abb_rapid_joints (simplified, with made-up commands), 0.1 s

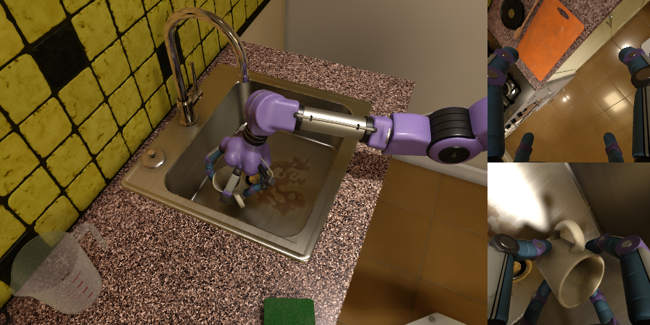R joints 39 7 60 42 -92 34, 796 -295 831, 38 13 -92, 91 -21 35, 78, tips 0 -49 178, 48 0 178, 0 48 177, -49 0 178. L joints 28 96 129 -117 107 -106, 468 405 1260, 42 -1 -91, -32 -94 -14, 195, tips 0 110 179, 110 0 179, 0 -110 179, -110 0 179. Camera 639 295 1674, 12 -62 -78, -99 -12 -6
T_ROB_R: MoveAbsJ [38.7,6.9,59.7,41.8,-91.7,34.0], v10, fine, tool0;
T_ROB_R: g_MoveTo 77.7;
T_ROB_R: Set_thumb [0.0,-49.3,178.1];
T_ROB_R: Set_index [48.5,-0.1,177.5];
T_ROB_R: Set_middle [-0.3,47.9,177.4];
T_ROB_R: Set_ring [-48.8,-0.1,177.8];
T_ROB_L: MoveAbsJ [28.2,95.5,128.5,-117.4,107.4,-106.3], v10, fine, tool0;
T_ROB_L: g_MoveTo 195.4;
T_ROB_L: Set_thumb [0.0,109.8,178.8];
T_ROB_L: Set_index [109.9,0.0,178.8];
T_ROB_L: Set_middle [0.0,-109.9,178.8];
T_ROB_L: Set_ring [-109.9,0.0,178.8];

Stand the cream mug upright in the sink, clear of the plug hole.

T_ROB_R: MoveAbsJ [37.1,8.3,59.8,46.7,-85.8,33.2], v200, fine, tool0;
T_ROB_R: g_MoveTo 62.8;
T_ROB_R: Set_thumb [0.0,-18.5,164.3];
T_ROB_R: Set_index [7.4,2.1,159.3];
T_ROB_R: Set_middle [3.7,7.9,160.2];
T_ROB_R: Set_ring [-5.7,-5.9,155.8];
T_ROB_L: MoveAbsJ [28.3,95.4,128.5,-117.6,107.7,-106.3], v10, fine, tool0;
